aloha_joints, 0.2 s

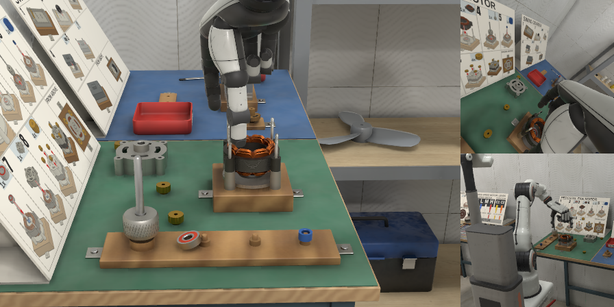R joints -16 21 85 -68 98 75, 651 26 146, 0 -2 -100, 16 -99 2, 76, tips 22 0 177, 22 133 178, 9 62 106, -14 57 93, -30 55 85. Torso joints 397. Camera 729 882 450, -9 -92 -39, -100 10 0
[-0.284, 0.373, 1.479, -1.195, 1.715, 1.318, 0.56, 0.022, 0.000, 0.177, 0.022, 0.133, 0.178, 0.009, 0.062, 0.106, -0.014, 0.057, 0.093, -0.030, 0.055, 0.085, 0.397]

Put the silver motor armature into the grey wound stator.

[-0.312, 0.400, 1.429, -1.179, 1.636, 1.251, 0.44, 0.022, 0.013, 0.177, 0.022, 0.122, 0.178, 0.009, 0.061, 0.105, -0.014, 0.057, 0.094, -0.030, 0.055, 0.085, 0.397]
